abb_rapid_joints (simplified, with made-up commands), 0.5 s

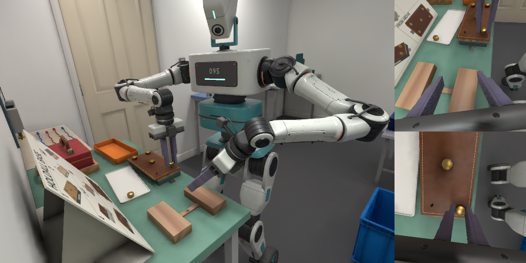R joints 79 29 -89 115 -100 90 -171, 368 -75 878, 0 0 -100, -97 23 0, 22. L joints 42 60 -52 112 -83 58 -44, 433 126 902, 12 -70 -71, -99 -17 0, 76. Torso joints 367. Base. Camera 874 517 1281, -71 -62 -34, -63 77 -7
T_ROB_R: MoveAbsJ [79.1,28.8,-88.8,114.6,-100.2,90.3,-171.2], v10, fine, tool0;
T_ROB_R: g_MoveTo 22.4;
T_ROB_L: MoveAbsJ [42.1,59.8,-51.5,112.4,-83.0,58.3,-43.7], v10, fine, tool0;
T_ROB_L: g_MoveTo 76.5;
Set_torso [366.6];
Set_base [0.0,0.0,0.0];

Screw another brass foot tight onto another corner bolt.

T_ROB_R: MoveAbsJ [77.7,28.8,-89.4,114.2,-101.9,89.5,-165.8], v20, fine, tool0;
T_ROB_R: g_MoveTo 12.6;
T_ROB_L: MoveAbsJ [42.1,59.8,-51.5,112.3,-83.0,58.3,-43.7], v10, fine, tool0;
Set_base [-0.1,0.0,0.0];
